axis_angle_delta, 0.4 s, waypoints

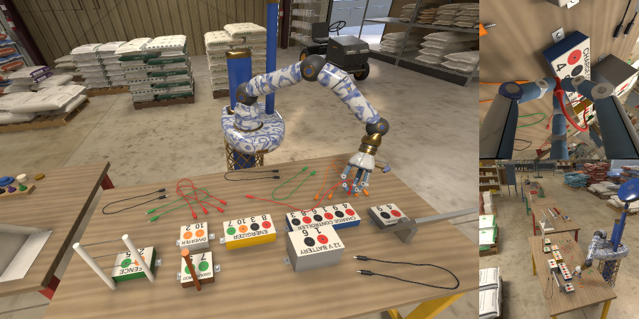R 547 314 96, 37 -42 -83, 51 -66 56, 9, tips 0 -14 145, 9 5 144, -12 7 145. Base. Camera 1083 -172 714, -80 9 -60, 15 99 -6

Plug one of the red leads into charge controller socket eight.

position: 2.4 -8.1 3.5; rotation: 0.47 0.06 -0.88 33.1; gripper: 0.0; thumb: 0.0 0.7 -0.4; index: -1.0 -0.4 -0.5; middle: 1.1 -0.7 -0.7
base: 0.0 0.0 -0.1
